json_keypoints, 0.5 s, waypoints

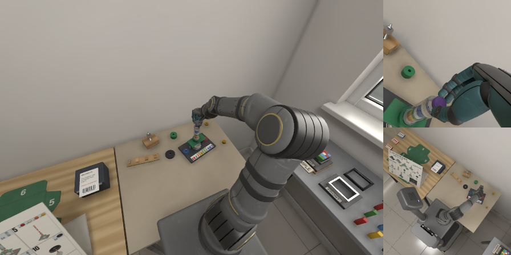R 485 -110 197, 3 3 -100, 100 9 3, 16, tips 13 22 105, 18 51 105, 4 50 106. Base. Camera 12 127 749, 62 -27 -74, -40 -92 0
{"arm": {"points": [481.4, -113.7, 316.9, 467.3, -112.0, 196.4, 503.0, -108.7, 197.6], "thumb": [12.7, 22.3, 104.7], "index": [17.7, 51.1, 105.5], "middle": [3.5, 50.5, 105.6]}, "base": [0.0, 0.0, 0.000]}

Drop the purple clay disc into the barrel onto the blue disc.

{"arm": {"points": [483.8, -114.0, 311.0, 476.7, -111.4, 190.7, 498.1, -109.4, 191.4], "thumb": [13.5, 30.1, 103.0], "index": [17.1, 46.5, 104.7], "middle": [3.7, 48.6, 104.9]}, "base": [0.1, -0.1, 0.000]}
